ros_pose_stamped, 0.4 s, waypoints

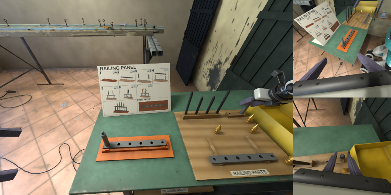R 622 -569 103, 56 -13 -82, -22 -98 0, 40. L 303 351 231, 42 -56 -71, -80 -61 0, 128. Base. Camera 156 -1 526, 78 -1 -63, -1 -100 0
right_pose: {position: {x: 0.6223, y: -0.5691, z: 0.1035}, orientation: {x: 0.947, y: -0.106, z: 0.300, w: 0.032}}
right_gripper: {position: 0.0402}
left_pose: {position: {x: 0.3028, y: 0.3509, z: 0.2310}, orientation: {x: 0.829, y: -0.411, z: 0.340, w: 0.169}}
left_gripper: {position: 0.1280}
base: {forward: 0.0000, left: 0.0000, turn_left: 0.000}

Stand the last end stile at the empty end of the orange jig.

right_pose: {position: {x: 0.6225, y: -0.5692, z: 0.1036}, orientation: {x: 0.947, y: -0.106, z: 0.301, w: 0.033}}
right_gripper: {position: 0.0002}
left_pose: {position: {x: 0.3029, y: 0.3511, z: 0.2309}, orientation: {x: 0.829, y: -0.411, z: 0.340, w: 0.169}}
